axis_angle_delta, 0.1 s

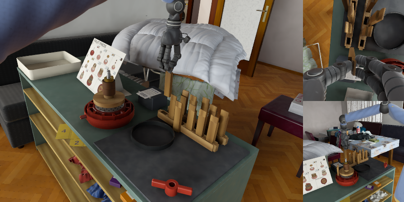R 923 75 254, 0 0 -100, -99 -14 0, 2, tips 0 -13 175, 15 12 177, -15 12 177. Base. Camera 229 -636 600, 57 68 -47, 78 -62 6

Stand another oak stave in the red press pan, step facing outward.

position: -3.4 3.6 1.0; rotation: -0.07 0.10 0.99 4.0; gripper: 0.0; thumb: 0.0 2.7 -1.5; index: 0.0 -2.1 -1.0; middle: 0.0 -2.1 -1.0
base: 0.0 0.0 0.0
